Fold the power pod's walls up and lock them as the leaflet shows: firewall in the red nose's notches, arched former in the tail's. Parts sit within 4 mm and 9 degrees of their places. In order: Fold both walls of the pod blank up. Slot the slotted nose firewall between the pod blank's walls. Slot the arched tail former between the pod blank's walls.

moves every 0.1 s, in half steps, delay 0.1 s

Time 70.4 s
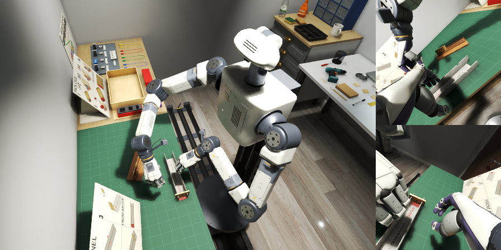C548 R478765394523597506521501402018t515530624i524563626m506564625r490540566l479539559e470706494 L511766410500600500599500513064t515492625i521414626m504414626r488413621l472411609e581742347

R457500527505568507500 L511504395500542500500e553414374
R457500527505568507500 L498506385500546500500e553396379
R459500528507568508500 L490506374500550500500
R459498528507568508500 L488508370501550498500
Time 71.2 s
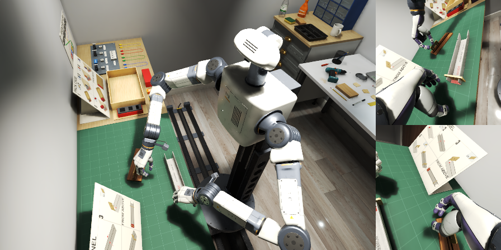C548 R460765405513599497433506426018t515530624i524563626m506564625r490540566l479539559e474707508 L511768364500600499587500451064t515492625i521414626m504414626r488413621l472411609e598704307

R457500527507568508500 L496500460500516500500
R459502528507570508500 L498502481
R460502526507568508500 L499502493
R462504526508564506500e501516462
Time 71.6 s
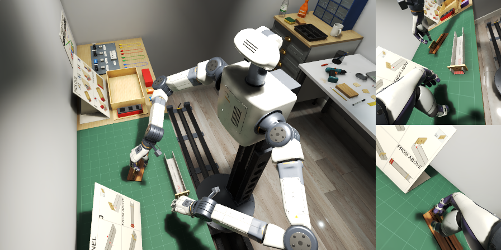C548 R451765411506600496406504466018t515530624i524563626m506564625r490540566l479540559e477712505 L510768355500600500581500441064t515492625i521414626m504414626r488413621l472411609e599698304

R463508524506556505500e499512463
R467518521504540505500
R471528517504524502500
R483534511504510502500
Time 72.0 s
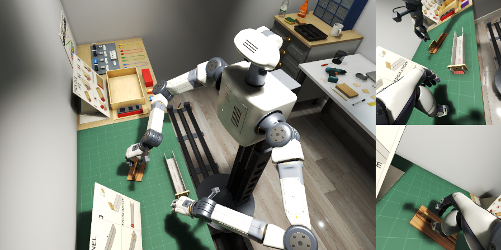C548 R444767416500600498400501504018t515530624i524563626m506564625r490540566l479540559e477715499 L510768355500600500581500441064t515492625i521414626m504414626r488413621l472411609e599698304

R494532504502504501500
R502520501
hold
hold
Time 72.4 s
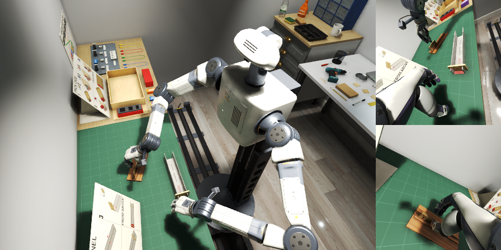C548 R441772418500600500400500509018t515530624i524563626m506564625r490540566l479540559e478717498 L510768355500600500581500441064t515492625i521414626m504414626r488413621l472411609e599698304

R500514500
R500526500
R500534500
R500530500
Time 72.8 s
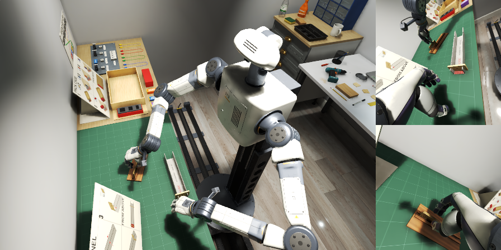C548 R441775418500600500400500509018t515530624i524563626m506564625r490540566l479540559e479718498 L510768355500600500581500441064t515492625i521414626m504414626r488413621l472411609e599698304

R503522499
hold
hold
Rt500504500i500494500m500496500
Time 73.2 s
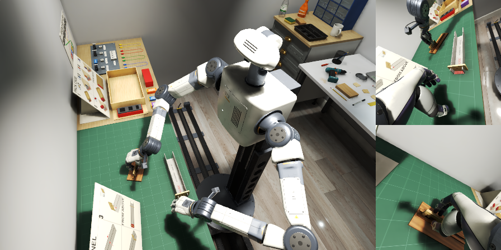C548 R442779418500600500400500509018t515530624i524563626m506564625r490540566l479540559e480720498 L510768355500600500581500441064t515492625i521414626m504414626r488413621l472411609e599698304

hold
Rt500504500i500493499m500496500
Rt500504500i500494499m500496500
Rt500504500i500495500m500496500
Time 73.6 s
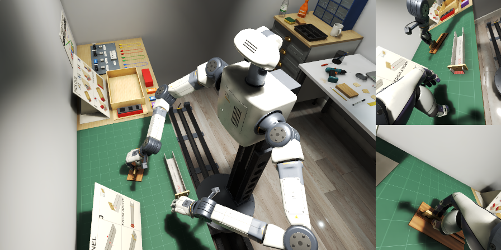C548 R442779418500600500400500509008t515534624i524556625m506559625r490540566l479540559e480720498 L510768355500600500581500441064t515492625i521414626m504414626r488413621l472411609e599698304

Rt500504500i500496500m500495500
Rt500499500i500501500m500495500
Rm500495500
Rt500506498i499496499m500500499
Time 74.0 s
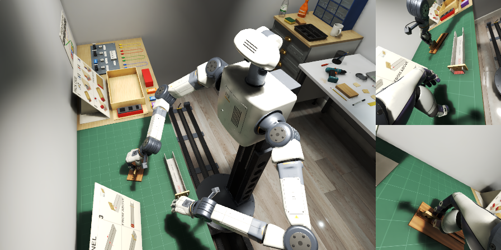C548 R442779418500600500400500509005t515534625i524554626m506554626r490540566l479540559e480720498 L510768355500600500581500441064t515492625i521414626m504414626r488413621l472411609e599698304

Rt501514496i498493498m500498498r500500498l500500499
Rt502519494i498491497m500495497r500500497l500500497
Rt502518493i498490496m499493496r500500497
R500500500t501517494r500500497l501500498
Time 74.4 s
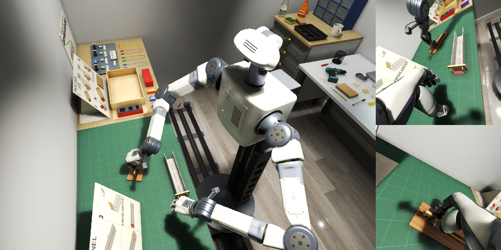C548 R442779418500600500400500509001t515537624i524554626m506554625r490540564l479540557e480720498 L510768355500600500581500441064t515492625i521414626m504414626r488413621l472411609e599698304

Rr500500497l501501498
Ri497490496r500500497l501501498
R500500500r500500497l500500498
Rr500500497l500500498
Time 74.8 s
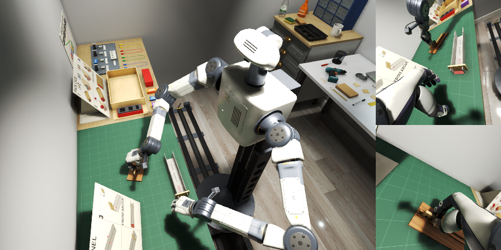C548 R441779418500600500400500509001t515537624i524553626m505554624r490540561l479540555e480720498 L510768355500600500581500441064t515492625i521414626m504414626r488413621l472411609e599698304

hold
R500492500r500501498l500501498
R500478500
R502460501e488482505
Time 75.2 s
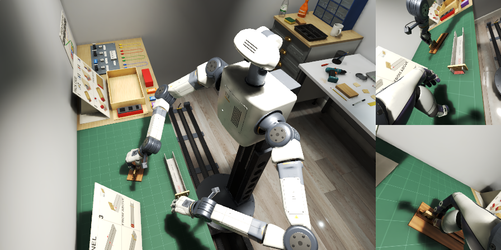C548 R441778418500600500400500509001t515537624i524553626m505554624r490541558l479541552e480720498 L510768355500600500581500441064t515492625i521414626m504414626r488413621l472411609e599698304

R505444503i497489496r499501499l500501499e485478508
R512444504500492500500e486476518
R520460506500476500500
R529478510501458498500t502517494i497490496m500493497r500501499
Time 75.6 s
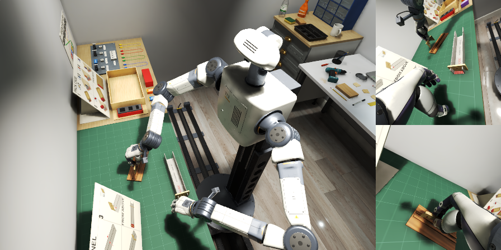C548 R443768418500600499400500505001t515537624i524552626m505554625r490541557l478542551e478716500 L510768355500600500581500441064t515492625i521414626m504414626r488413621l472411609e599698304

R536490514500444500500
R540496514500436500500
R542500515500432500500
R542500515500432500500
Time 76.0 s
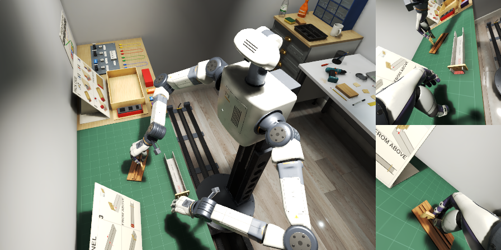C548 R450766420500600500406500466001t515538624i524553626m506554625r490542556l478542551e478711511 L510768355500600500581500441064t515492625i521414626m504414626r488413621l472411609e599698304

R545500514498430499500e502456557
R543498513498430499500
R542498515501432498500
R542500515501432498500
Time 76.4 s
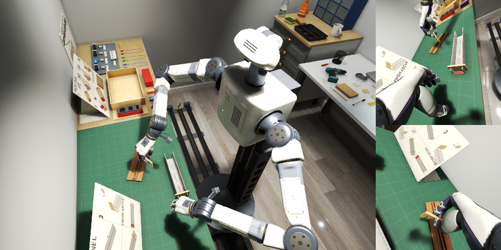C548 R459766423499600500433500426001t515538624i524553626m506554625r490542556l478542551e479703523 L510768355500600500581500441064t515492625i521414626m504414626r488413621l472411609e599698304

R541500512498432499500
R543500513498430499500
R540500514498432499500
R540500514501432498500
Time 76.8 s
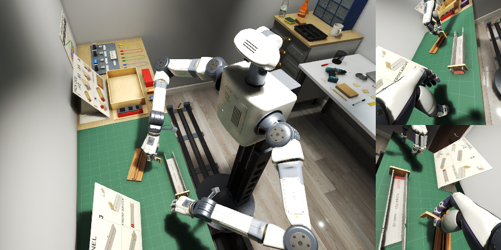C548 R468766426499600500475500403001t515538624i524553626m506554625r490542556l478542551e478695528 L510768355500600500581500441064t515492625i521414626m504414626r488413621l472411609e599698304

R540500514501432498500
R539500511500436500500
R535502511498446499500t503516494r500501500e489484490
R541506512501462498500
